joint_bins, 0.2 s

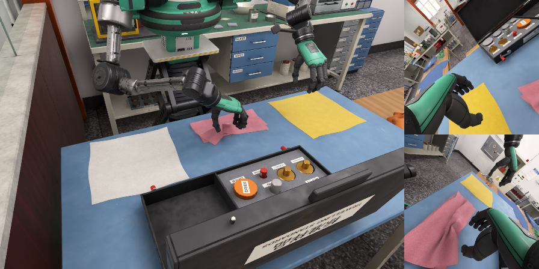R joints 33 22 -36 98 68 -80 -52, 430 -10 54, 0 9 -100, -3 100 9, 50, tips 15 14 124, 21 80 126, 4 80 125, -12 79 122, -28 82 109. L joints 29 83 -34 133 48 -63 55, 431 275 145, 1 0 -100, -100 0 -1, 60, tips 15 -9 124, 21 -84 125, 4 -85 125, -12 -85 122, -28 -87 110. Torso joints 281. Base. Camera 1025 -368 546, -72 33 -61, 41 91 1

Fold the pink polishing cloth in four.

125 129 129 122 130 131 120 133 128 128 128 128 128 128 128 128 128 128 128 128 128 128 128 128 128 128 128 128 128 128 161 128 128 128 128 128 128 128 128 128 128 128 128 128 128 128 128 128 128 128
